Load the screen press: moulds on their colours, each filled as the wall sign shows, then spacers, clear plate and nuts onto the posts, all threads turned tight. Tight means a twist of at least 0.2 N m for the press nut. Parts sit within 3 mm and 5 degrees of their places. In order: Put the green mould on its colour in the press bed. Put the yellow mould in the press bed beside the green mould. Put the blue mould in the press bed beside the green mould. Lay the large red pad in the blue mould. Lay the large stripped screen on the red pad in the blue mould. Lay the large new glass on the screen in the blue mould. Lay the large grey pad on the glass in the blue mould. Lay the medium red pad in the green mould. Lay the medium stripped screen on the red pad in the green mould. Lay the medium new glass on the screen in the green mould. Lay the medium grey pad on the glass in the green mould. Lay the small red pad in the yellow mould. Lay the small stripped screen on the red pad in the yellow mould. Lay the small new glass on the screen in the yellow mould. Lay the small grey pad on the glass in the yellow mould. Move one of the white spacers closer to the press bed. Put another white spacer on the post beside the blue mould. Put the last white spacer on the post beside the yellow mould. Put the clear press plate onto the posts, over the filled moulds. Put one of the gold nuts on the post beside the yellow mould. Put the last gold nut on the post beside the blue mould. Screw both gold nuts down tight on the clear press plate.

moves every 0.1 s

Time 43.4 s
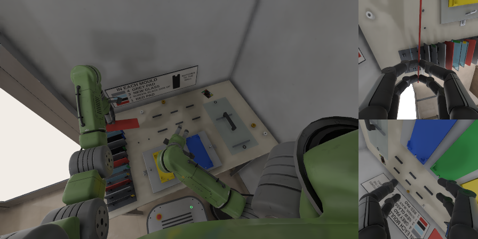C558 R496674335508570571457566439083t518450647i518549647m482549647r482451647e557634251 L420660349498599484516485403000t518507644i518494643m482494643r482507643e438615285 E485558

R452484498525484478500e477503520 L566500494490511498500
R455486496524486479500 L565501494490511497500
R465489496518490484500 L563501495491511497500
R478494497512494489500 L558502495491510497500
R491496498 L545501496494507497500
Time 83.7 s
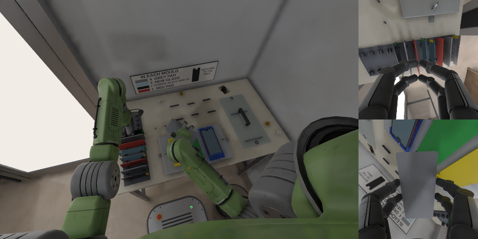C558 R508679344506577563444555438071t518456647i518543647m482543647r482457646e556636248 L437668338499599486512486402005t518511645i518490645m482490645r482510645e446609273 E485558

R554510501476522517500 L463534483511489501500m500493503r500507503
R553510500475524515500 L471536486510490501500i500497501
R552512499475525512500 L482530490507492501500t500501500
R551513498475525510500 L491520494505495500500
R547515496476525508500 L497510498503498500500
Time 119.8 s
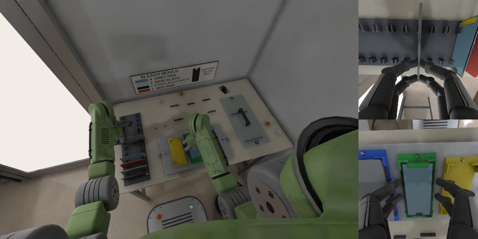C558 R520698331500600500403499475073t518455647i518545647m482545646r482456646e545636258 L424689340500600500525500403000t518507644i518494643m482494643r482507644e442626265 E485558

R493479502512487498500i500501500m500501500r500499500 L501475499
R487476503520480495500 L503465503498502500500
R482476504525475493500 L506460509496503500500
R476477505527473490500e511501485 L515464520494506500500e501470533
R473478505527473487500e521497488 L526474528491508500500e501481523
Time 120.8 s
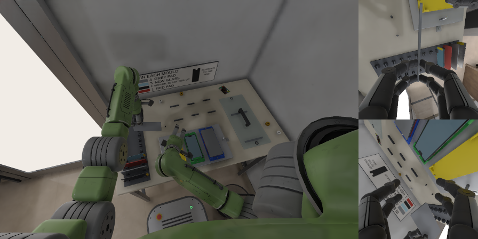C558 R494675336508563577464574443074t518455647i518545647m482545646r482455646e557636251 L451668352498597476502476403000t518507644i518494643m482494643r482507644e451606289 E485558

R462486493524485476500 L547493482490509498500
R471489494518489481500 L534494485492507498500
R481493495512494488500 L521496489495504499500
R491496497506497494500e494502502 L510497494e504489502
R497499499502499498500
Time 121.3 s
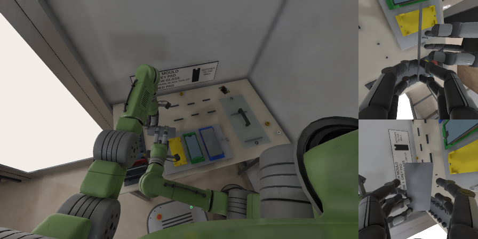C558 R481669335508536593497593464074t518455647i518545647m482545646r482455646e550638257 L467665346496593464492464407000t518507644i518494643m482494643r482507644e458601292 E485558

L500499499500500499500
hold
hold
R501501500
R501502501502500500500
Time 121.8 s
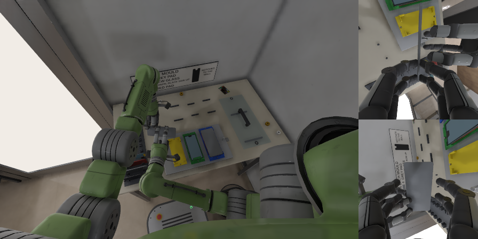C558 R481670335508536593497593465074t518455647i518545647m482545646r482455646e550639257 L467666346497593464492464407000t518507644i518494643m482494643r482507644e458600292 E485558

R501503504503501501500
R501504507503501501500
R501504509
R501504508501500500500i500499500m500499500r500501500
R501502506t500504500i500494500m500494500r500506500
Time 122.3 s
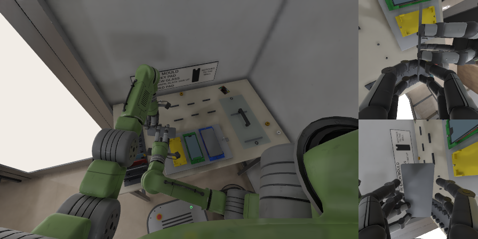C558 R482672340509532594496595468073t518455647i518545647m482545646r482455646e549639257 L467666346497593464492464407000t518507644i518494643m482494643r482507644e458600292 E485558

R501501503t500501500i500498500m500498500r500502500
hold
hold
Rt500503500i500497500m500497500r500503500
Rt500505500i500495500m500495500r500505500 Lt500476484i500535474m500532478
Rt500505500i500495500m500495500r500505500
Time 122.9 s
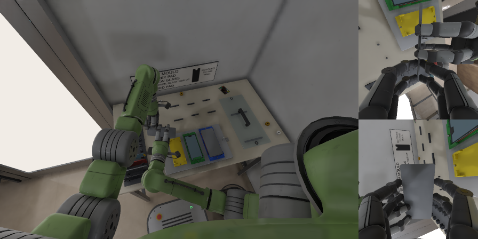C558 R482672340509532594496595468064t518460647i518540647m482540646r482460646e549640257 L467666346497593464492464407000t518507644i518494643m482494643r482507644e458600292 E485558

Rt500505500i500495500m500495500r500501500
Rt500503500m500495500r500505500
Ri500495500m500495500r500506500
hold
hold
Lt500487493i500520489m500518491r500481490
Lt500500501i500501500m500501500r500499500
Lt500501500i500499500m500499500r500501500
Lt500501500i500499500m500499500r500501500
Lt500501499i500499499m500499499
Lr500500499
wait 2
L500497499t500505501i500494501m500495501r500506501
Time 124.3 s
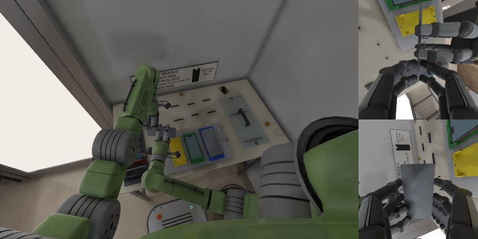C558 R482672340509532594496595468063t518460647i518539647m482539647r482461647e549640257 L467666346497593464492464407003t518510644i518491644m482490644r482510644e458600292 E485558

L500493501t500508502i500492502m500492502r500508502
R502500500499500501500 L498487503i500492502m500492502r500508502
R506502500496502504500 L494481504501499500500t500504501i500494502m500494502
R514505501491505510500 L485482499503497501500t500501501i500499501m500499501r500501501
R523508502484508517500 L473490487506495501500t500492497i500512496m500511496r500488496
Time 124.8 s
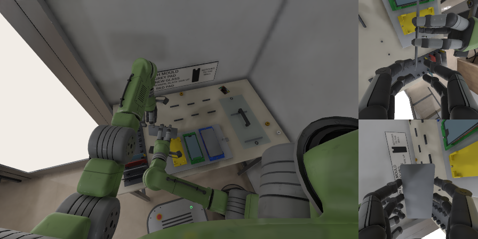C558 R485674341509539592488592462063t518460647i518539647m482539647r482461647e550639256 L464659347497594466494466406020t518518646i518482646m482482646r482518646e457596291 E485558

R530511500479511522500 L464502473508493502500t500499500i500501500m500501500r500499500
R532511497477514523500 L463511462509492502500t500496499i500506498m500506498r500494498
R532512495476516522500 L465518456509491502500t500486495i500519492m500519492r500481492
R532512494476519521500 L468522454509491501500t500501501i500500501m500499501r500501501
R532512493475521519500e497499494 L470526454508491501500t500493498i500510497m500510497r500490497e492527440
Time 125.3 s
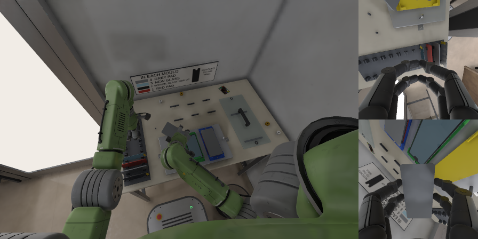C558 R501681340506576565444556440063t518460647i518539647m482539647r482461647e556637249 L446665330499598482508483402000t518509644i518495642m482493643r482506643e449610264 E485558

R530512492475522517500 L473529455508491501500t500506503i500490504m500492504r500509504e496524440
R528512491475523514500 L477532458508491501500r500508503
R527511490475524512500 L481535463508492500500t500506502
R525511489475524510500 L486533471507493500500
R521513489476524507500 L492525482505495500500
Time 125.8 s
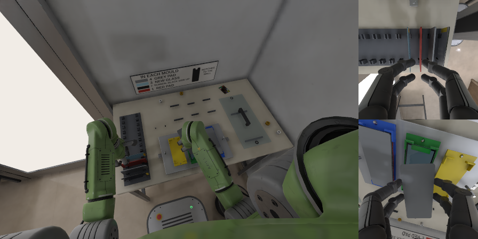C558 R516687334502597522411512456063t518460647i518539647m482539647r482461647e549636251 L435681310501600497524497403013t518515647i518486646m482486647r482514646e449622236 E485558

R516516492480520504500 L497515492503497501500
R510519495486513502500
R505517497492507500500 L500501499
R502513498 L500500499500500500500
R500507499
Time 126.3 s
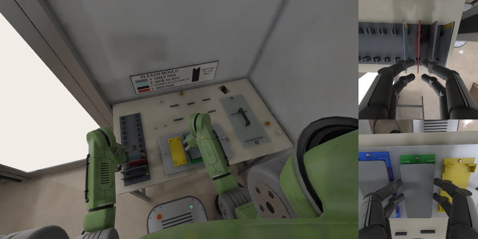C558 R521696331500600500403500475063t518460647i518539647m482539647r482461647e545636258 L434685308500600500526500403013t518515647i518485646m482486647r482515646e450624232 E485558

Re501493498
hold
hold
hold
hold
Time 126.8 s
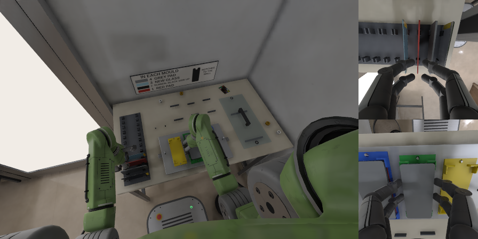C558 R521697331500600500403500475063t518460647i518539647m482539647r482461647e545636258 L434685308500600500526500403013t518515647i518485646m482486647r482515646e450624232 E485558

hold
R500500499 L500501499
R500501499 L500504500
R500503500 L500509500500501500500
R500504500501500500500 L501512500t500497500i500502500m500502500r500498500
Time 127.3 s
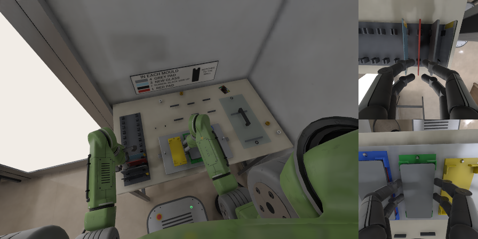C558 R521698331500600500403500475063t518460647i518539647m482539647r482461647e545636258 L434688308500600500525500403013t518515647i518485646m482486647r482515646e450624233 E485558

R500504499 L501513499t500496499i500505498m500506498r500495498
Ri500496500m500496500r500504500 L500511499t500487495i500518492m500519492r500482492
R500501499t500501500i500499500m500499500r500501500 L500508499t500498499i500503499m500504499r500497499
Rt500499500i500501500m500501500r500499500 L500505499t500492497i500511496m500511495r500489496
Rt500498500i500501500m500501500r500499500 Lt500504502i500494504m500494503r500505503
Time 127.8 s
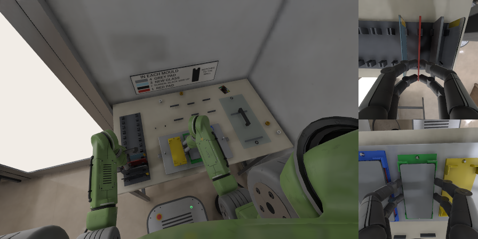C558 R520699331500600501403500475064t518459647i518540647m482540647r482460647e545636258 L434692309500600500525500403000t518508645i518493644m482493644r482508644e449626233 E485558

Rt500498500i500502500m500502500r500498500 Lt500502501i500498502m500499501r500501501
R500499500t500497500i500503500m500503500r500497500 Lt500496498i500506497m500508497r500493497
Rt500496500i500504500m500504500r500496500 Lt500483492i500523487m500524487r500477488
Rt500497500 Lt500475485i500534476m500535476r500465477
Lt500474484i500535475m500537473r500463474
Li500535475
